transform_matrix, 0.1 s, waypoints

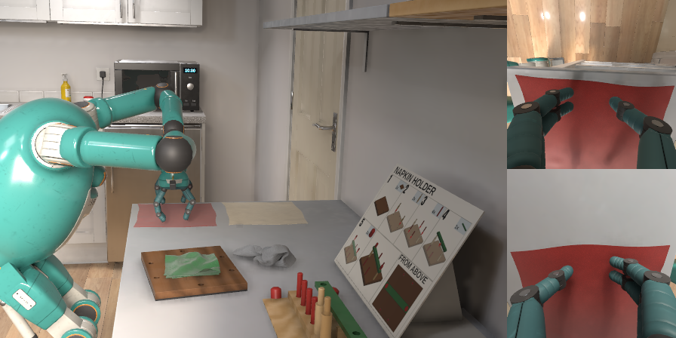R 389 -97 27, 1 1 -100, -100 5 -1, 52, tips 0 -36 145, 12 34 147, -12 34 147. L 395 98 27, -1 1 -100, 100 -3 -1, 52, tips 0 35 145, 12 -34 147, -12 -34 146. Base. Camera 305 -1797 559, 19 96 -22, 98 -18 3
right matrix: -0.045 -0.999 0.009 0.389 -0.999 0.045 0.005 -0.097 -0.006 -0.009 -1.000 0.027; gripper: 0.052; thumb: 0.000 -0.036 0.145; index: 0.012 0.034 0.147; middle: -0.012 0.034 0.147
left matrix: 0.032 0.999 -0.010 0.395 0.999 -0.032 0.006 0.098 0.005 -0.010 -1.000 0.027; gripper: 0.052; thumb: 0.000 0.035 0.145; index: 0.012 -0.034 0.147; middle: -0.012 -0.034 0.146
base: 0.000 0.000 0.000

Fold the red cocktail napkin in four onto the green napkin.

right matrix: -0.045 -0.999 0.010 0.389 -0.999 0.045 0.006 -0.097 -0.006 -0.009 -1.000 0.022; gripper: 0.053; middle: -0.012 0.034 0.146
left matrix: 0.032 0.999 0.007 0.399 0.999 -0.032 0.006 0.099 0.006 0.007 -1.000 0.023; index: 0.012 -0.034 0.146
